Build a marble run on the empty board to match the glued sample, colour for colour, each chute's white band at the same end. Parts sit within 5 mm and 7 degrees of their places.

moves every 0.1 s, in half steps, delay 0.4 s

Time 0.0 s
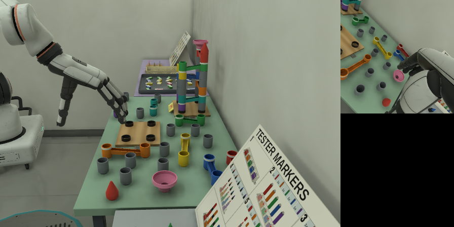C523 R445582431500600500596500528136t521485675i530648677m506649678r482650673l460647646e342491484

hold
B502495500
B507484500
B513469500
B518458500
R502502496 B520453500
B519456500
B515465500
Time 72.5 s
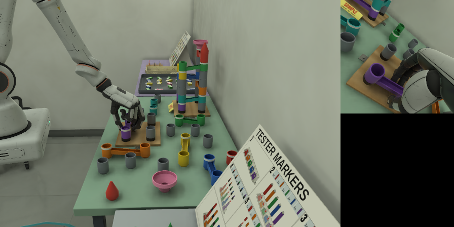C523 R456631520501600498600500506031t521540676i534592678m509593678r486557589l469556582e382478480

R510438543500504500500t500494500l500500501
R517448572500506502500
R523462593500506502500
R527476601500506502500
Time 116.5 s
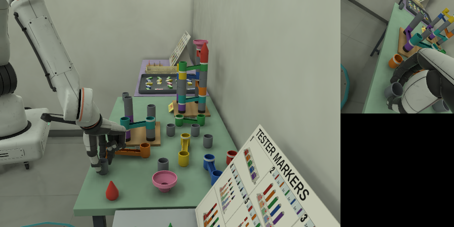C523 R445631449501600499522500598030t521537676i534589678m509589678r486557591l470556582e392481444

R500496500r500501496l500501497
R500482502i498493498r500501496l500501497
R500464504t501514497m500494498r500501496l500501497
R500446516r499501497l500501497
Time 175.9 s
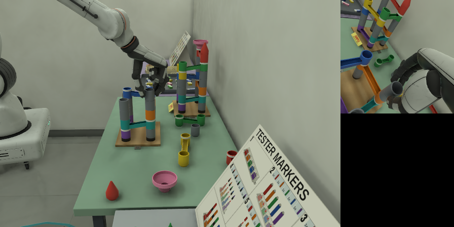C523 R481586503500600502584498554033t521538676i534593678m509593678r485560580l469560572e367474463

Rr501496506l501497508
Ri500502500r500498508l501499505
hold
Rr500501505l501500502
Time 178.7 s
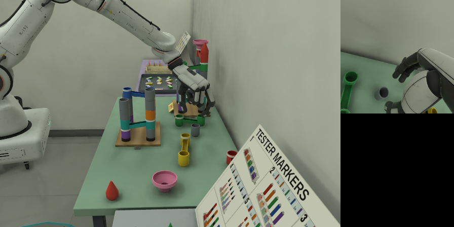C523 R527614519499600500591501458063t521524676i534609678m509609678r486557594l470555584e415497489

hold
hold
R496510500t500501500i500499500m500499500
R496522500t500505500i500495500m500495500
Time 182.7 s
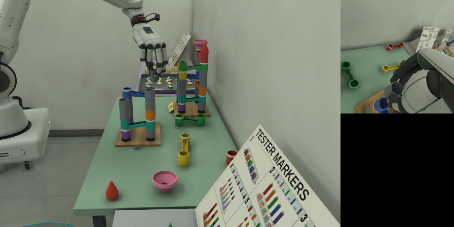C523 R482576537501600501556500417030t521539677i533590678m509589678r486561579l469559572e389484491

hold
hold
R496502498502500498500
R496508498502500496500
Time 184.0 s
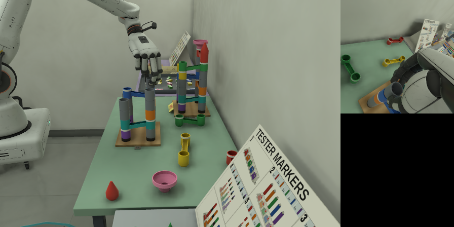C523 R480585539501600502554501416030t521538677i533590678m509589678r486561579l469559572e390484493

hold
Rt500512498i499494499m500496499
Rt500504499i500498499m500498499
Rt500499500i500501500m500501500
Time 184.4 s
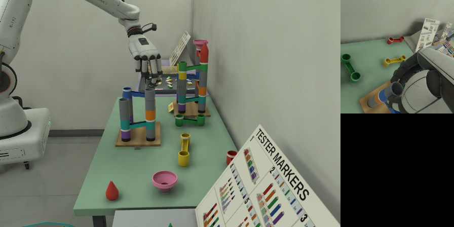C523 R480586538501600502554501416030t521538677i533590678m509589677r486561579l469559572e390485493

Rt500499500i500501500m500501500
Rt500499500i500502500m500502500
Rt500498500i500502500m500502500
Rt500495500i500507500m500507500r500499502l500499502
Rt500493500i500509500m500510500
Rt500497500r500497508l501497507
Rr500498505l501499504
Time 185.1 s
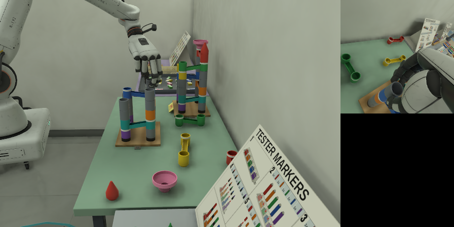C523 R480586538501600502554501416035t521536677i534592678m509592678r486561579l469559572e390485493

Rr500498509l501498507
Rr500499507l501499506
R498492498i500501500m500501500r500499506
R498476498
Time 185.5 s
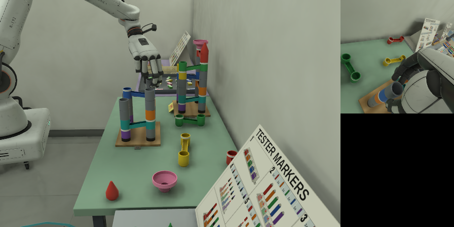C523 R480586538501600502554501416049t521531677i534601678m509601678r486558586l469557578e390485493

R501458494500504500500l500500501
R508440483500518500500
R517434467500534500500
R529444447500546502500
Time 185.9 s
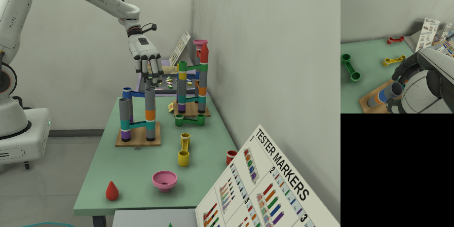C523 R480584539501600502554501416050t521531677i534602678m509602678r486557593l470556584e389484492

R541460430500554502500
R546484422500556502500
R546502422500558502500
R543516424500560502500
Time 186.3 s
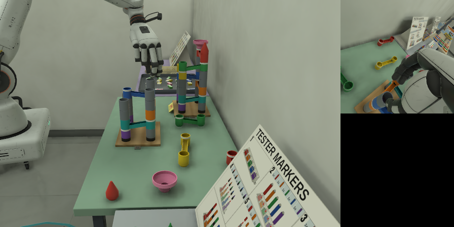C523 R483571532502600502533501406050t521531677i534602678m509602678r486557594l469556584e392485492

R541526428498560502500
R537534433498560502500
R534542435500560502500
R532546439500558502500
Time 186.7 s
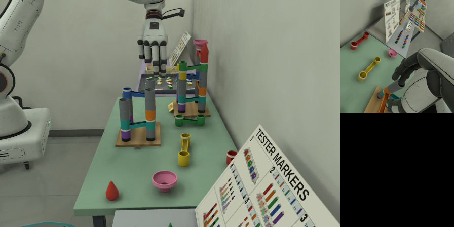C523 R493571516501600502490502401050t521531677i534602678m509602678r486557594l469556584e405492492

R532548443500558500500
R529552447500558500500
R527558448500558502500
R527562450500558500500
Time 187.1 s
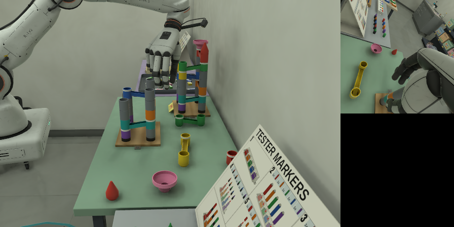C523 R501579502500600501447501415050t521531677i534602678m509602678r486557594l469556584e420503490

R527566452500558500500
R524570454502558500500
R524574458502556498500
R522572462500550498500
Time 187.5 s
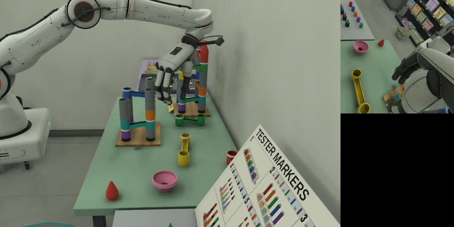C523 R507592491500600500415500448050t521531677i534602678m509602678r486557594l469556584e434518484

R517564469500542498500
R512554479502532498500
R509544485502524498500
R505532492502514498500
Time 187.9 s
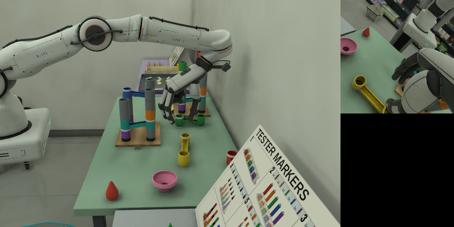C523 R512609482499600499401499488050t521531677i534602678m509602678r486557594l469556584e443534476

R502518498500508496500
R500506500
hold
hold
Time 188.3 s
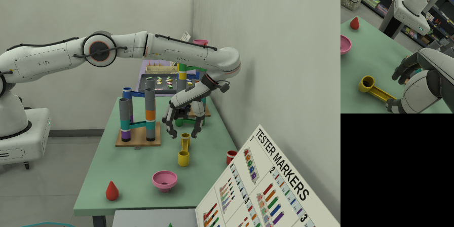C523 R514618478499600500400499507050t521531677i534602678m509602678r486557594l469556584e446541472

hold
hold
hold
hold
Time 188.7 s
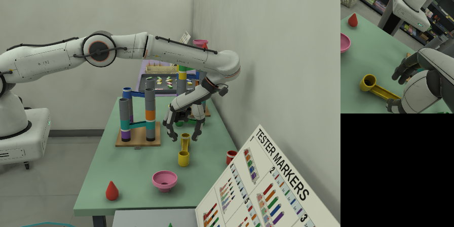C523 R514620478500600500400500509050t521531677i534602678m509602678r486557594l469556584e446541471

R496498502
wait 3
R498514498t500505500i500496500m500497500
R500532498t500506500i500495500m500496500
R500544500t500506500i500495500m500496500
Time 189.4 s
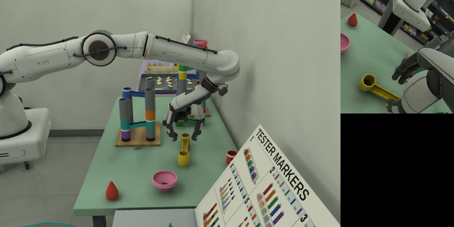C523 R514620479500600500400500509050t521531677i534602678m509602678r486557594l469556584e446540471

R500542500t500505500i500495500m500496500
R498538500t500504500i500495500m500496500
R498530498t500504500i500495500m500496500
R498518498t500505500i500495500m500496500
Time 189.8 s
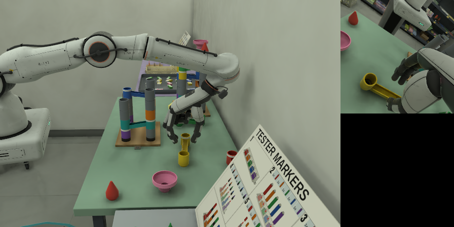C523 R514624478500600500400500509043t521535677i534599678m509600678r486557594l469556584e447542471

R498508500t500505500i500495500m500496500
R498502500t500505500i500495500m500496500
Rt500505500i500495500m500496500
Rt500505500i500495500m500496500
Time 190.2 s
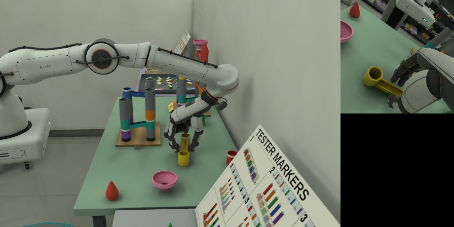C523 R515633478500600499400500509032t521541677i534592678m509595678r486557594l469556584e448547471

Rt500500499i500500499m500496500
Rt500499499i500500499m500496500
Rt500506498i499496499m500500499
R498498500t501513497i499493499m500498499r500501497l501500498
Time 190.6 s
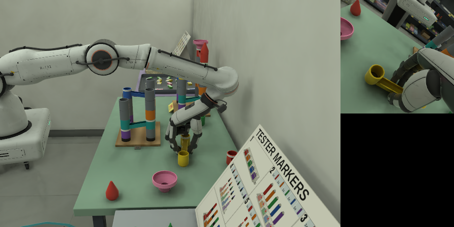C523 R515634478500600500400500509020t521546677i534587679m509589678r486557594l469556584e448547471

Rt501518496i499491498m500496498r500500496l501501496
Rt502517495i499491497m500493497r500500496
Rt502516496i498490497r500500496l501501496
R498496500r500500496l501501497
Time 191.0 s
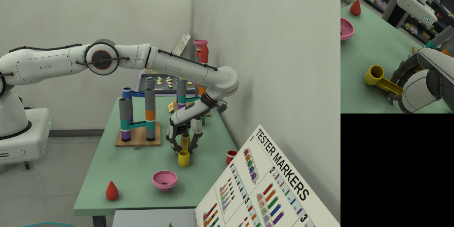C523 R515634478500600500400500509019t521546677i534586678m509587678r486557594l469556584e448547471

R498480500500498500500r500501496l501501497
R496464500500492500500r500501496l500501497
R494452501500474500500
R490450503500456500500t503516495r499501496l500501497
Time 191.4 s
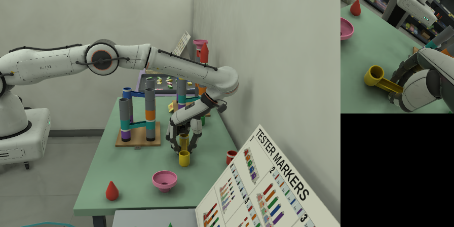C523 R515634478500600500400500509017t521548677i534585678m509587677r486557588l470557579e448547471

R487448507500444500500
R485450509498440500500r499501497l500501497
R483452508498438500500
R483452508498436500500r500502498
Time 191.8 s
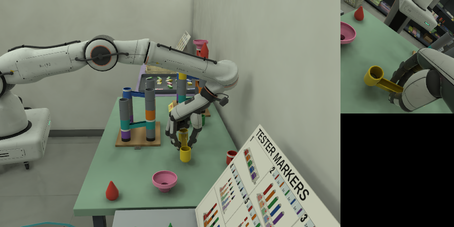C523 R514628478500600500400500500017t521548677i534585678m509587677r486558584l470558576e447543472

R483456508498438500500
R485458509496438500500
R485458509496436500500
R485458509496438500500
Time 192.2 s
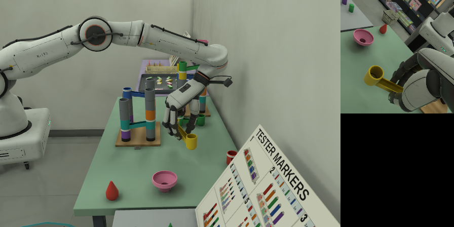C523 R512617480501600501410502457017t521548677i534586678m509587677r486559580l469559573e441528479

R485460507498438500500
R485460507498438500500
R485460507498438498500
R485462509498438498500
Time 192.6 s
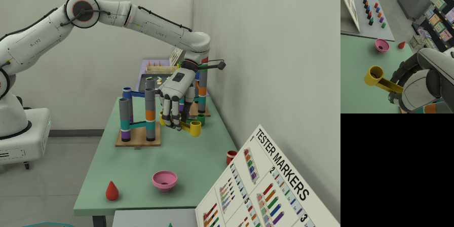C523 R509607483502600501445502417017t521548677i534586678m509587677r486560579l469559572e427507484

R485462509496438500500
R485460509498438500500
R483462508498440498500
R483462508498440498500
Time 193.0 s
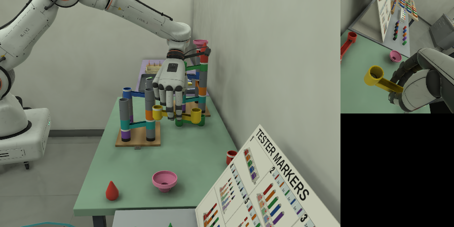C523 R506599484502600501490501401017t521548677i534586678m509587677r486560579l469559572e412493483

R481462510498438498500
R481460510500438498500
R479462510500440498500
R479462512500440498500
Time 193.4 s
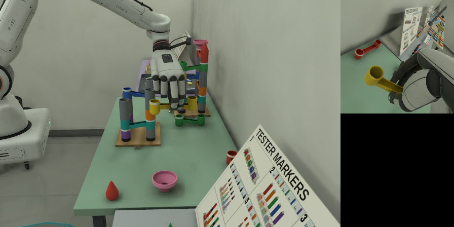C523 R504592486502600500531500405017t521548677i534586678m509587677r486560579l469559572e401485479

R475462514500438498500
R472462515500438498500
R468462517500440498500
R464464523500442498500
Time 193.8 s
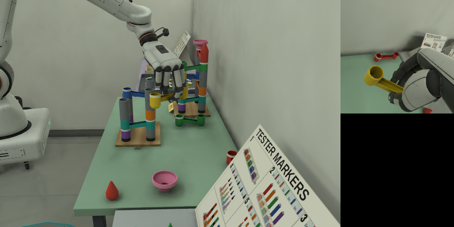C523 R499583489503600500576498434017t521548677i534586678m509587677r486560579l469559572e381476470

R453470530500450498500
R440476538502462500500
R425488549502478502500
R416500558t504515496i498489497m499494498r500501500
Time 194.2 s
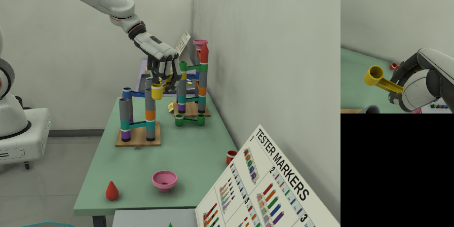C523 R493575494504600500597496477017t521548677i534586678m509587677r486560579l469559572e366474463

R412508562
R412514560
R418524555
R429532548
